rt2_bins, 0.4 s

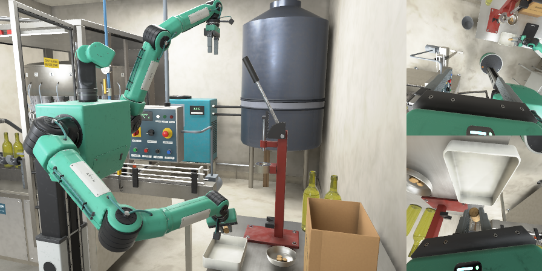R 593 94 131, 5 63 -77, -96 -17 -20, 23. L 426 522 866, 0 0 -100, 0 -100 0, 110. Camera 832 -1041 714, -28 95 -17, 96 28 0

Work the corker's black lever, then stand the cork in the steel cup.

0 131 151 173 117 62 183 216 128 128 128 128 128 128 0
